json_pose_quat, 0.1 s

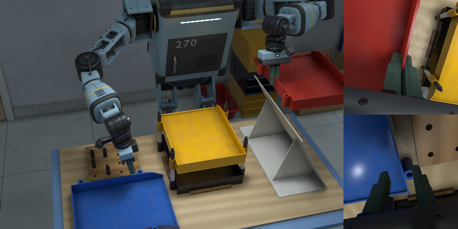R 569 -381 96, 0 18 -98, -100 0 0, 32. L 497 177 337, 26 0 -97, 0 -100 0, 3. Base. Camera 1759 -515 1240, -77 19 -60, 23 97 0
{"right": {"position": [0.569, -0.381, 0.096], "rotation": [0.062, -0.705, 0.704, 0.064], "gripper": 0.032}, "left": {"position": [0.497, 0.177, 0.337], "rotation": [0.001, 0.992, 0.000, 0.130], "gripper": 0.003}, "base": [0.000, 0.000, 0.000]}

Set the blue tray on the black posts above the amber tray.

{"right": {"position": [0.568, -0.391, 0.091]}, "left": {"position": [0.497, 0.177, 0.338], "rotation": [-0.005, 0.991, 0.000, 0.130], "gripper": 0.000}}
